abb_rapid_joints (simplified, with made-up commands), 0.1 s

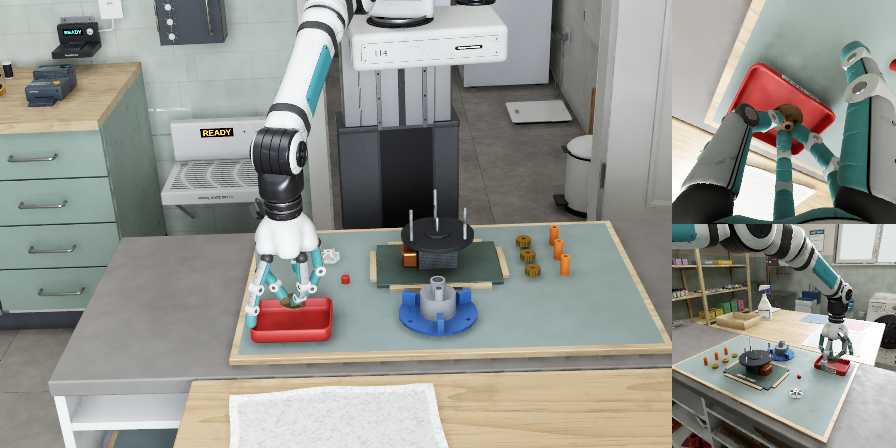R joints 21 76 44 0 60 -87, 738 -254 67, 0 0 -100, 41 91 0, 12, tips 0 -14 145, 91 -29 145, 10 14 146, -6 9 144, -90 -29 145. Torso joints 834. Base. Camera 2062 -191 849, -90 1 -44, 4 100 -6
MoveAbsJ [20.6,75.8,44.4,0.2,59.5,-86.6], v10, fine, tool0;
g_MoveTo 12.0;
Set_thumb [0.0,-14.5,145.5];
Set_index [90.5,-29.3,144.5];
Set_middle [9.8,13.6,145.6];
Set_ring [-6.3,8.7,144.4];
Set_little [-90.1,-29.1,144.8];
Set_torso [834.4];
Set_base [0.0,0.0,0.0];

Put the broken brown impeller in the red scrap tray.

MoveAbsJ [20.5,75.6,44.8,0.2,59.3,-86.5], v20, fine, tool0;
g_MoveTo 0.0;
Set_thumb [0.0,-11.1,143.9];
Set_index [90.0,-29.5,144.7];
Set_middle [7.6,10.4,143.9];
Set_ring [-4.5,6.9,142.9];
Set_little [-90.0,-29.0,144.8];
Set_base [-0.1,0.1,0.0];
